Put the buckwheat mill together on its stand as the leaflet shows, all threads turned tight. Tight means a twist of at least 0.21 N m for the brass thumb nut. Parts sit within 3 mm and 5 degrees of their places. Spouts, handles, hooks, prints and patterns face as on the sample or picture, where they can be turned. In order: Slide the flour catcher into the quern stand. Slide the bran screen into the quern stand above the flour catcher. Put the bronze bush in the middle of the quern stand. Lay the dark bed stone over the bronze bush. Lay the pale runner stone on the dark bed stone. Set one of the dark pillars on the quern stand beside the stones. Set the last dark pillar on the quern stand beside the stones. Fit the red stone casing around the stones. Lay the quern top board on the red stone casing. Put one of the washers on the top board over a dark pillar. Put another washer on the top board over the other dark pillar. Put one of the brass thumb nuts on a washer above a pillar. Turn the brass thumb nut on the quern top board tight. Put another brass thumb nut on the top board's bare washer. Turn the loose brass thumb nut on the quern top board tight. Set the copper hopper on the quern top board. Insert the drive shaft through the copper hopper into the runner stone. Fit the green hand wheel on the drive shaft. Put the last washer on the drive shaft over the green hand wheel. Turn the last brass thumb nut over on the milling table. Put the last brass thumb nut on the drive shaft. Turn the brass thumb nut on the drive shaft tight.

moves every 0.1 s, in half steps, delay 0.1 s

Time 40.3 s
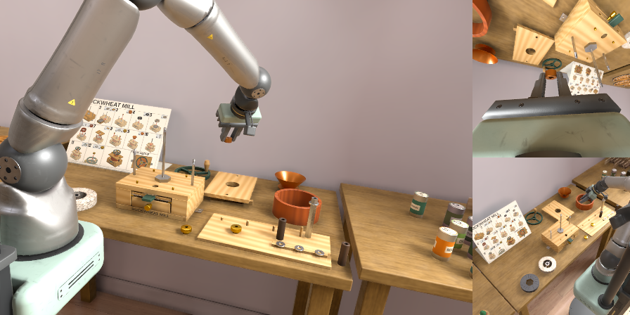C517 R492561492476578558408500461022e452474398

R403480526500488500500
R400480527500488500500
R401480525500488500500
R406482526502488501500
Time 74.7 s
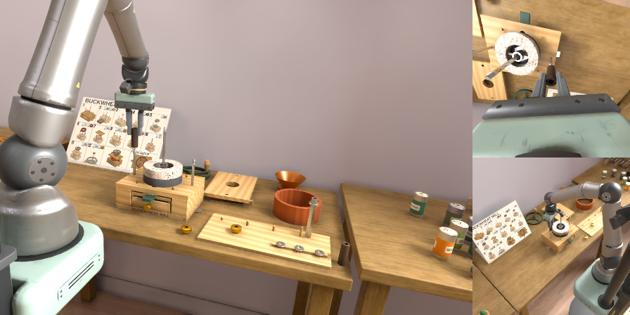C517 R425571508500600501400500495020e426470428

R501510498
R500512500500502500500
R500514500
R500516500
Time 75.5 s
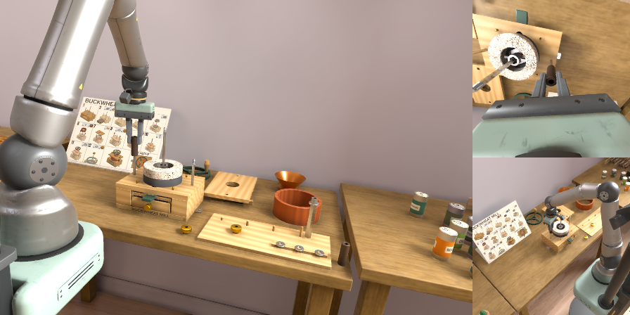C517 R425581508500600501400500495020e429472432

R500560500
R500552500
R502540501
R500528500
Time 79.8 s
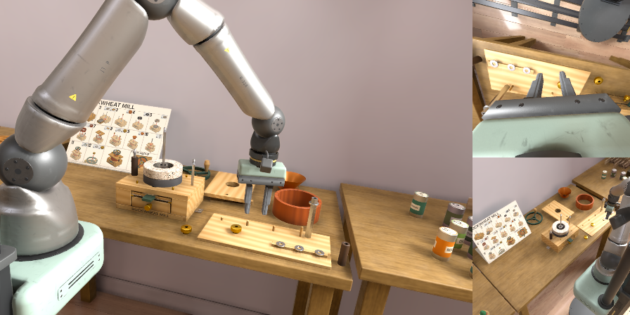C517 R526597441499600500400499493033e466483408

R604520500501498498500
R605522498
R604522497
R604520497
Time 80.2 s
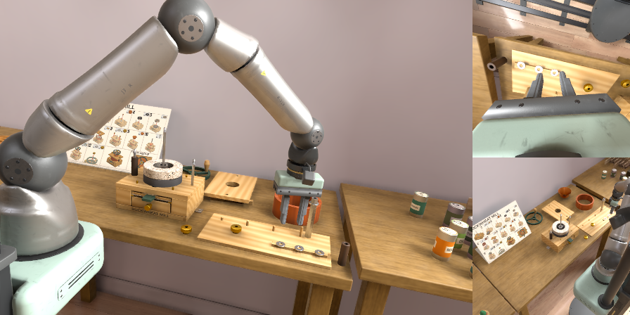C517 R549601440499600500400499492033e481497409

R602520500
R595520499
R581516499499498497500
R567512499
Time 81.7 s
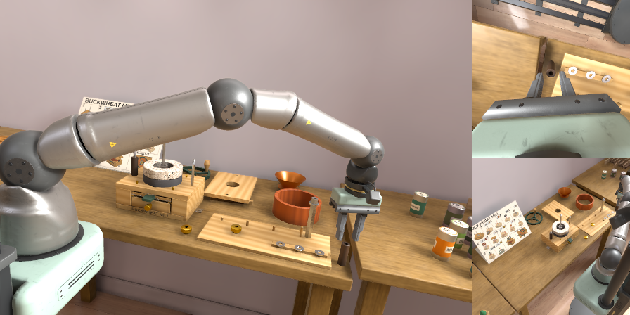C517 R580608439500600500400500491033e497526414

R501530498499504502500
R500528500
R498526499
R499522502
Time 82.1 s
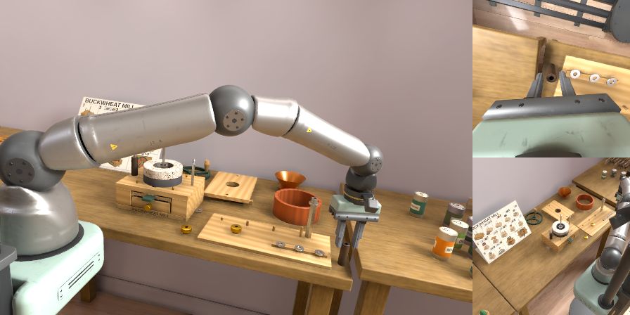C517 R580614439500600500400500493033e498529414

hold
hold
R500500500501500498467
R500500500
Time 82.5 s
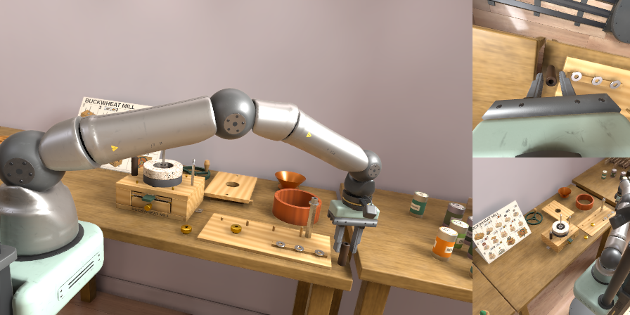C517 R580616439500600500400500493033e498530414

hold
hold
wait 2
R500480500
R496460502
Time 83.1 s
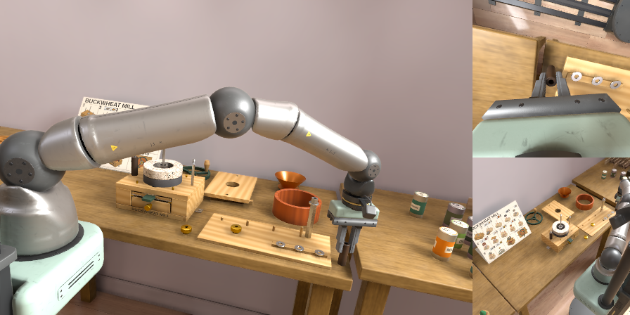C517 R580616439500600500400500493020e498529414

R475448513
R451448526
R432452537
R420460544e456420503
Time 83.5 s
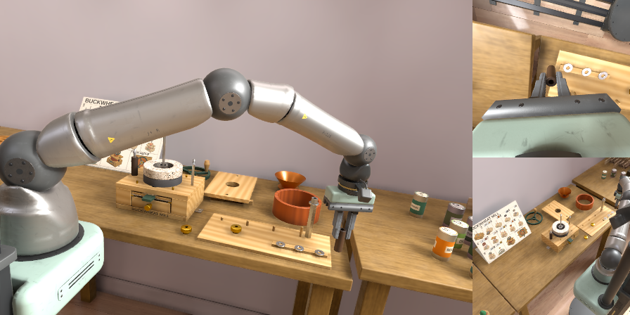C517 R573604443501600500400501493020e491514414

R415466545
R415466545
R414468547
R415468545
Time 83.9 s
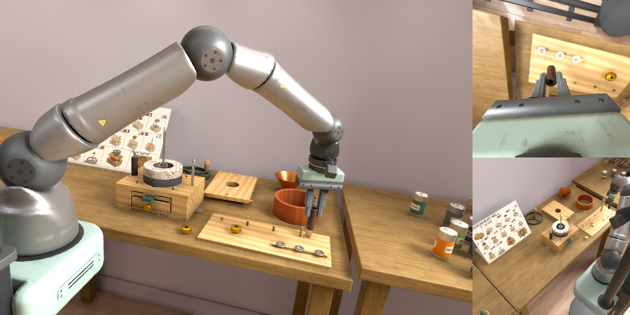C517 R554597454501600500400501493020e480498416

R417468545499502502500
R416466546
R414466547
R415468545502500501500
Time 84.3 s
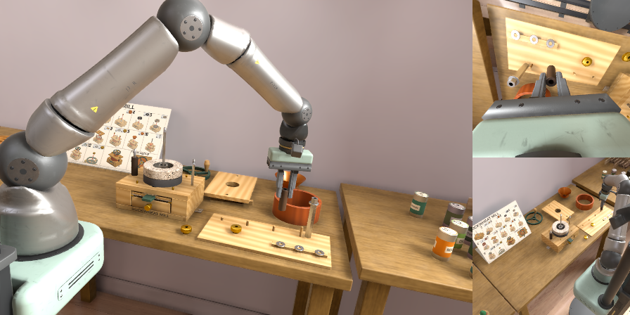C517 R535589464500600500400500494020e468487419

R416468546
R415468548
R414468547
R415468545
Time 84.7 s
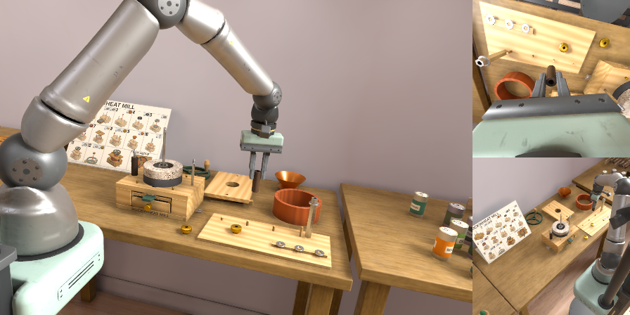C517 R516582474500600500400500494020e456479422

R416466546
R416468546
R415468545500502500500
R416468546
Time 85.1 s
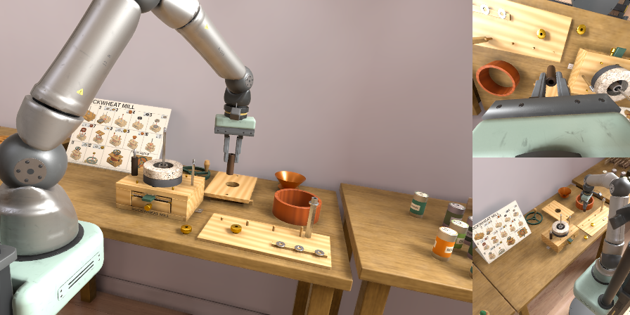C517 R498575485500600500400500494020e444474423

R417470545
R424474542
R435484535e482494503
R449496529
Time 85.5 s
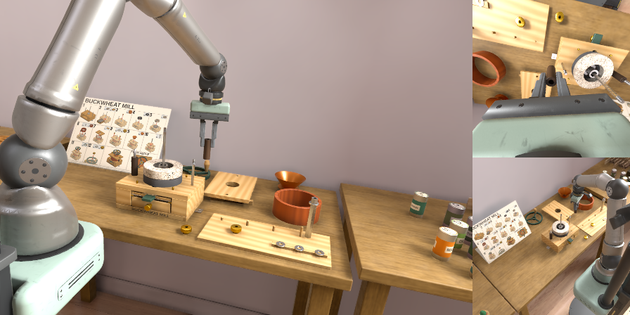C517 R480569494501600500400501495020e437471424

R468508517
R483516508
R496512502
hold
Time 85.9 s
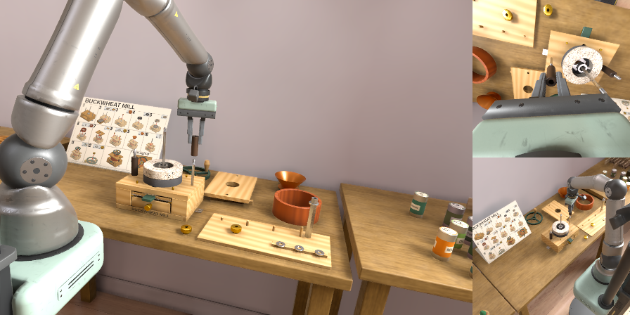C517 R474571498500600500400500495020e437472425

R500500500
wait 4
R500504500
R502508501
R502512501
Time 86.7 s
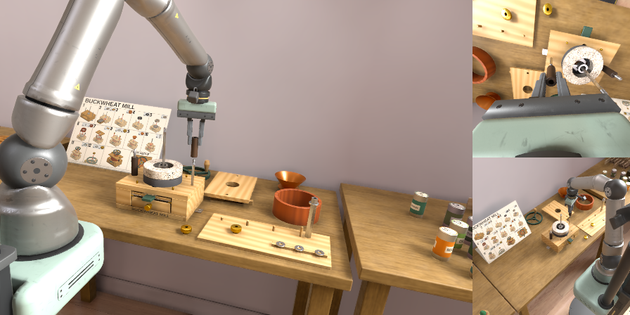C517 R474571498500600500400500495020e437472426

R500514500
R500516500
R500520500
R500534500
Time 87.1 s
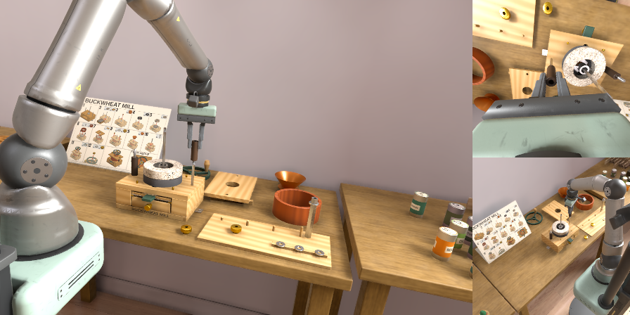C517 R474575498500600500400500495020e439473427

R500548500
R500558500
R500560500
R500552500498500499500
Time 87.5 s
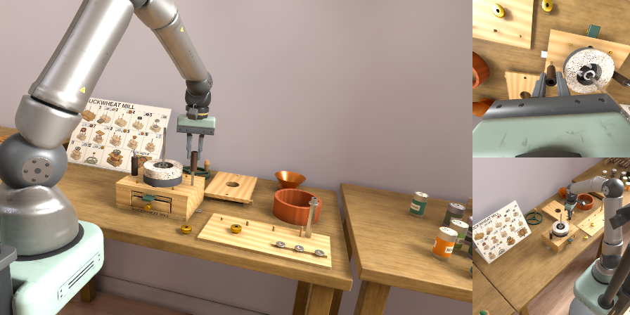C517 R474586498500600500400500495020e443476431

R500542500
R498528499
R500518500
hold
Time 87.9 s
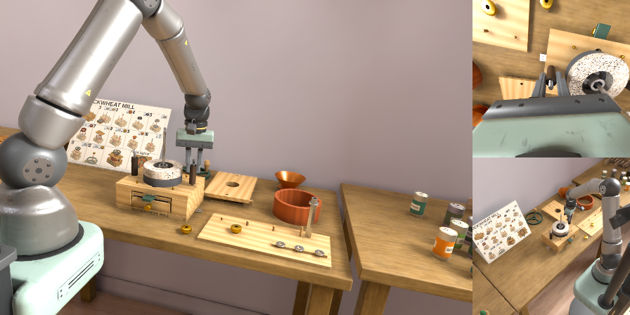C517 R474594498501600499400501495020e445478434

R500502500
hold
hold
hold
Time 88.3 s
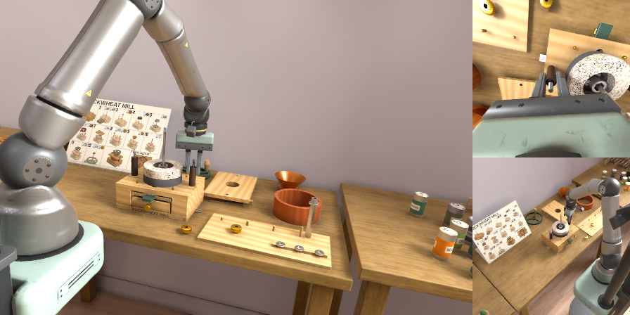C517 R474595498501600500400501495020e445478434

R500500500500500500510
R500500500500500500509
hold
hold
hold
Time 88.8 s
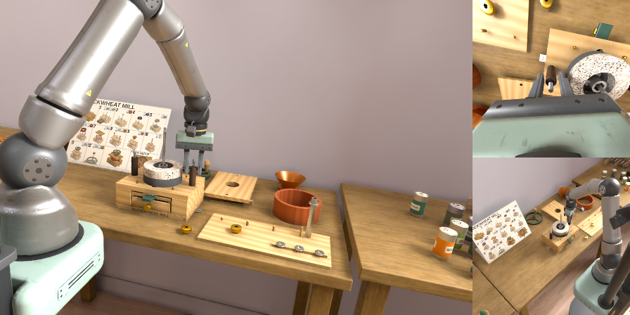C517 R474595498501600500400501495029e445478434

hold
R500480500
R500458500
R501436498
R507424500
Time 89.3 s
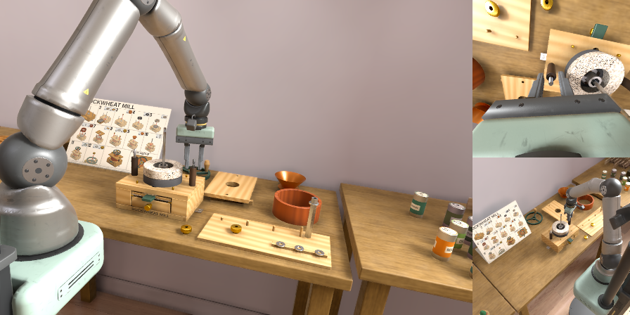C517 R474586498501600500400501495029e442475431

R537438505
R570466509
R588504511e555528514
R592532511500500500494e567540521
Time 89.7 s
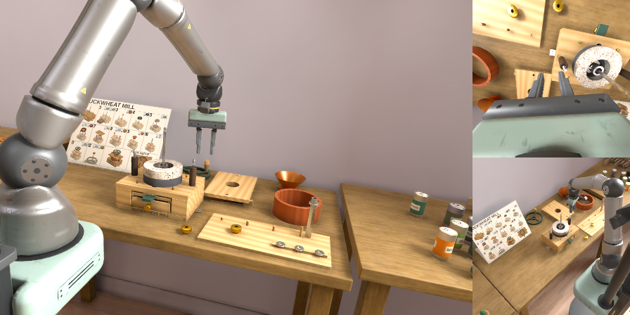C517 R487578499501600499400500495029e447477430

R595548510
R594550512
R592548511
R593550509502500501500
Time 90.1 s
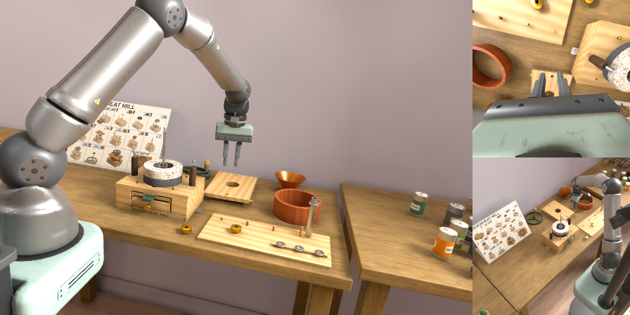C517 R508589502500600499400500495023e461489436

R592550511
R592548511
R590546512501498498500
R585544508
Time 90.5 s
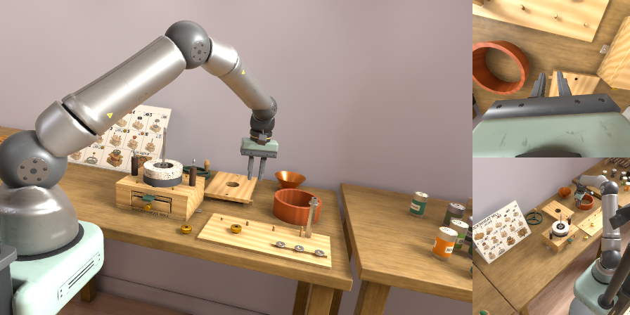C517 R528599504499600500400499494023e474504441

R573538508
R557530507
R540522504
R527514503
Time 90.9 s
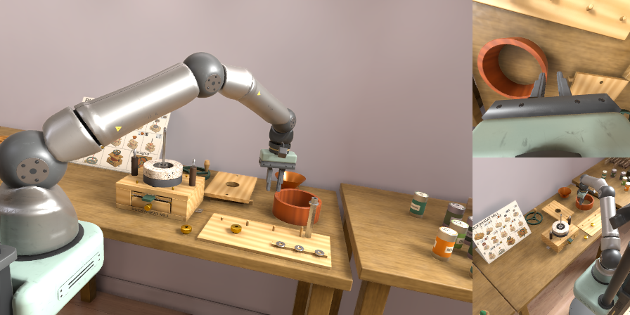C517 R541607505500600500400500494023e481517445

R513506501
R504502500
hold
hold
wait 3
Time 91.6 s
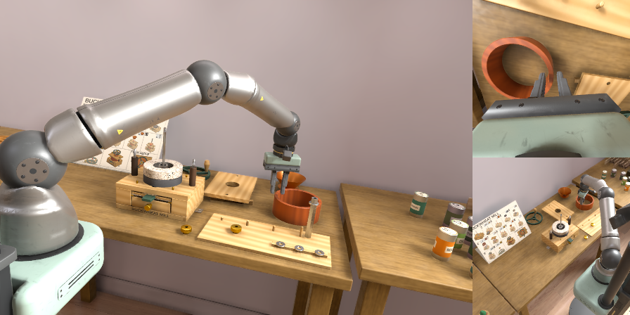C517 R543607505500600500400500494023e482519445

R501512503
R501524503
R500528500
R500522500
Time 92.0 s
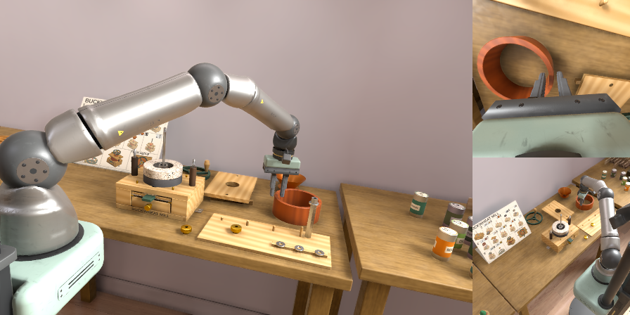C517 R543612506500600500400500494023e483521446

R500512500
hold
hold
R500500500500500500477
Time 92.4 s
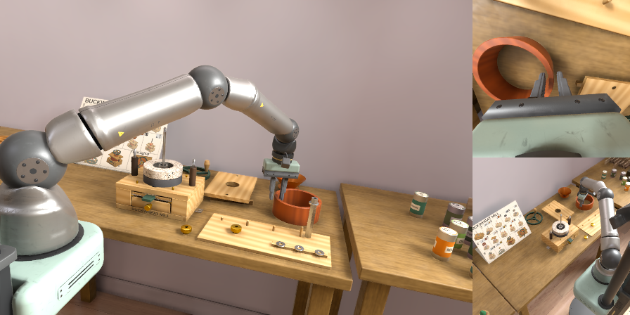C517 R543613505500600500400500494023e483522446

hold
hold
hold
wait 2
R494480501500504500500
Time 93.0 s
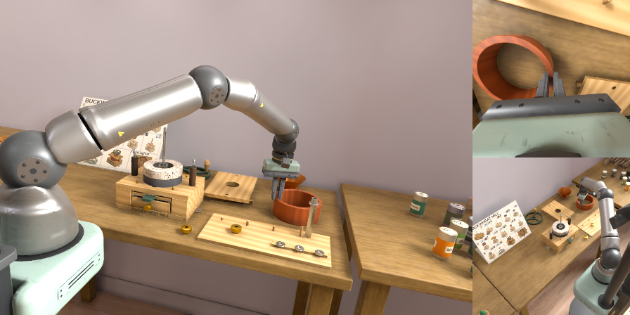C517 R543613506500600500400500494009e483522446

R487458501500510500500
R471436505500522500500
R454426509498534499500
R443416511498542499500
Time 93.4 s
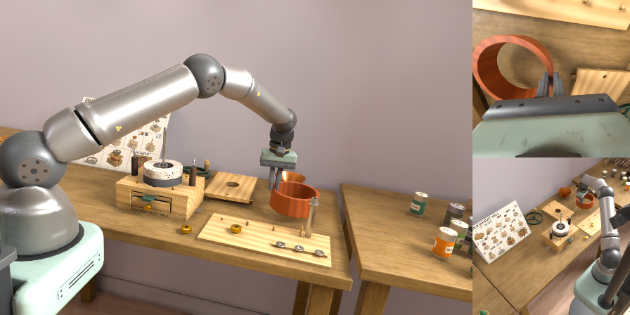C517 R537601507500600500401500511009e477512446

R440414509500544500500
R440414509501544498500
R441414510500544500500
R441414510500544500500
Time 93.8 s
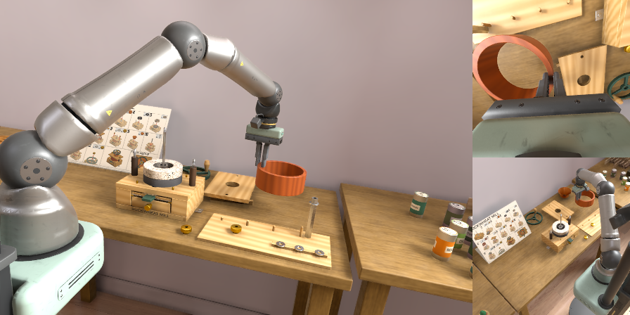C517 R523582509500600500410500544009e466497444

R443414509498544499500
R440412509498544499500e451456488
R439414511500544500500
R439416511500544500500
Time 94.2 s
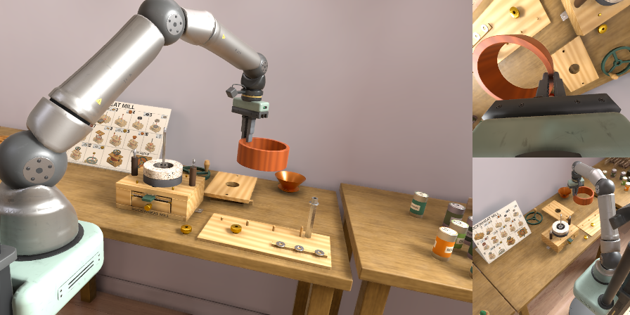C517 R510563511500600500431500572009e454487442

R433420512500544500500
R423432513500546500500
R416444513498548499500
R407460517498548499500
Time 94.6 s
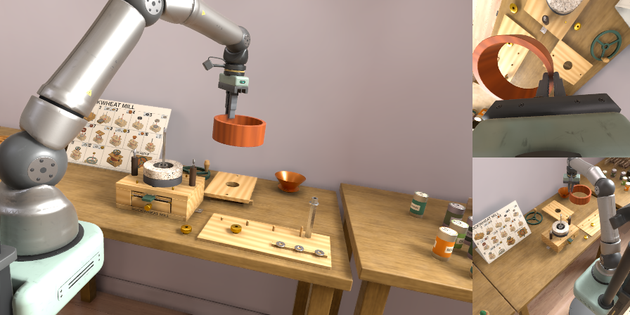C517 R493548514500600500461500592009e442479440

R402474516500546500500
R401482515500544500500
R398490516500544500500
R398504519500544500500
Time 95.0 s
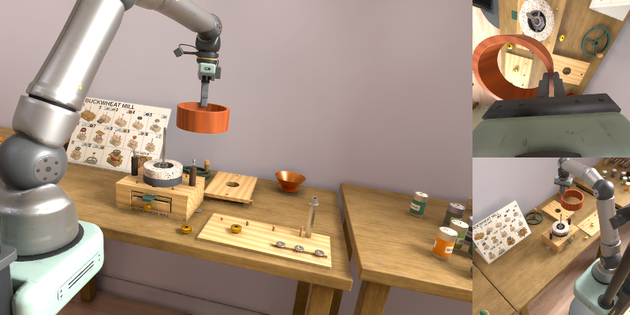C517 R471544518500600501495499600009e430474437

R405522516497540501500
R426552512497532501500
R452580508500522500500
R477592502500510500500
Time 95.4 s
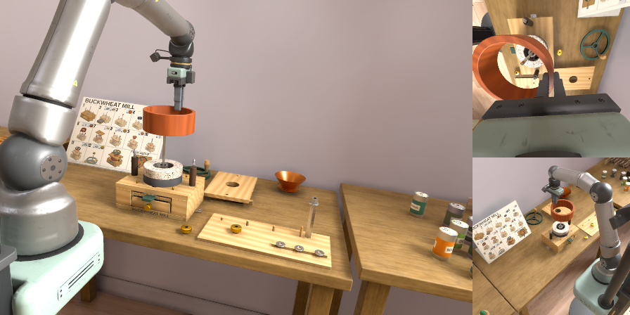C517 R455555521501600500520500598009e425473438

R493592500
R498580499
R500562500e516512520
R500544500
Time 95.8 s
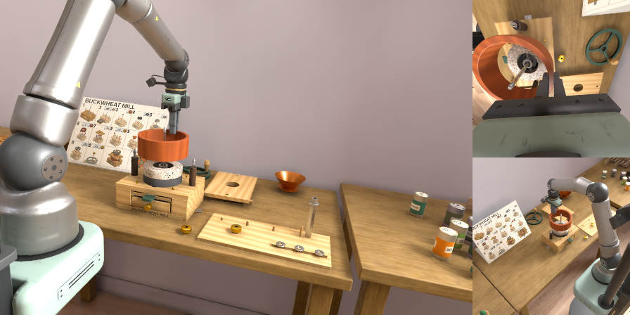C517 R453573521501600500521500598009e427476443

R501530498
R499514497
hold
hold
